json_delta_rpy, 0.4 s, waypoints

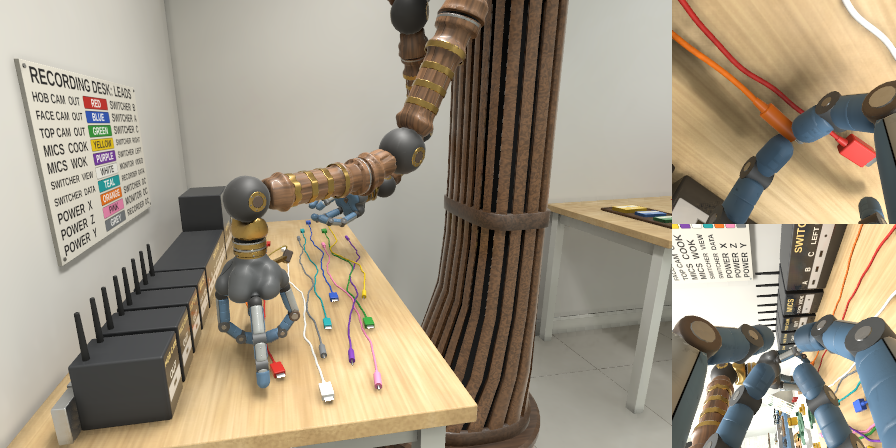R 437 -6 174, 85 50 -16, -46 56 -69, 31, tips 0 -25 179, 25 0 179, 0 25 179, -25 0 179. L 614 457 26, 1 1 -100, -99 -11 -1, 6, tips 0 22 162, 129 0 171, 0 -4 162, -123 0 173. Base. Camera 556 1164 436, -14 -96 -25, -99 15 -3

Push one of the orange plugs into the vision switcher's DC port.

{"right": {"position": {"x": 0.0, "y": -0.1, "z": -0.2}, "thumb": {"thumb_x": 0.0, "thumb_y": -0.1, "thumb_z": 0.1}, "index": {"index_x": -0.1, "index_y": 0.0, "index_z": 0.0}, "middle": {"middle_x": 0.0, "middle_y": -0.1, "middle_z": 0.0}, "ring": {"ring_x": 0.1, "ring_y": 0.0, "ring_z": 0.0}}, "left": {"position": {"x": 0.8, "y": 0.0, "z": 17.0}, "rotation": {"roll": -0.1, "pitch": 0.1, "yaw": 0.0}, "grip": 0.00, "thumb": {"thumb_x": 0.0, "thumb_y": -3.0, "thumb_z": -2.0}, "index": {"index_x": -4.1, "index_y": 0.0, "index_z": 1.9}, "middle": {"middle_x": 0.0, "middle_y": 5.0, "middle_z": -3.0}, "ring": {"ring_x": 6.4, "ring_y": 0.0, "ring_z": 3.4}}}
